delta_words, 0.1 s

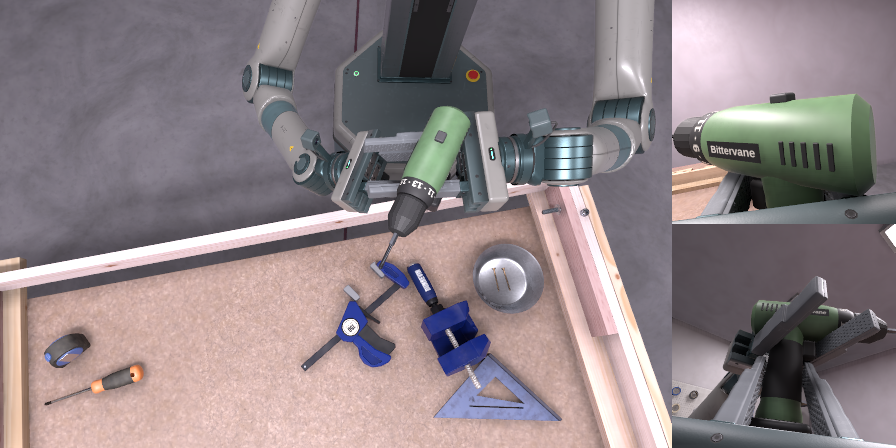R 129 670 273, 67 -69 -27, -36 1 -93, 46. L 45 633 261, -100 -3 -7, -7 0 100, 55. Camera 1050, -1 96 28, 100 1 0

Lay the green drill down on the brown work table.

R away 1 tipaway 0 close 10 L right 1 down 1 tipaway 0 open 21
